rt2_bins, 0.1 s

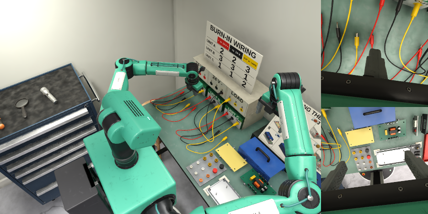R 645 -95 1216, 0 0 -100, 0 -100 0, 110. L 641 403 958, 18 3 -98, 11 -99 -1, 0. Base. Camera 1 -417 2004, 29 60 -75, 86 -50 -7

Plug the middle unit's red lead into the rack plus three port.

0 128 128 128 128 128 128 0 128 128 110 129 118 136 255 128 128 128
